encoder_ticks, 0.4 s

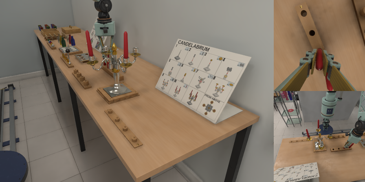R joints -2 57 91 0 32 122, 890 34 95, 1 0 -100, -87 49 -1, 18. Torso joints 220. Base. Camera 420 -1202 507, 43 78 -45, 87 -49 -2
2022,2694,3081,2049,2412,3432,18,220,0,0,2048

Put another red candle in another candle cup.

2038,2617,3098,2037,2478,3426,0,220,0,0,2048
